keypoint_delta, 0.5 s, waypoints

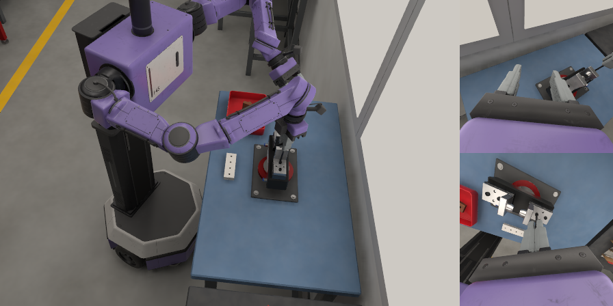R 233 913 814, 0 100 0, 49 0 -87, 4. L 301 895 1027, 62 58 -54, -66 0 -75, 60. Base. Camera 1980, 5 76 64, 100 -7 0

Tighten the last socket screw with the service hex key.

R501504497524500493473500506 L501500500499501499499501499 B500500500
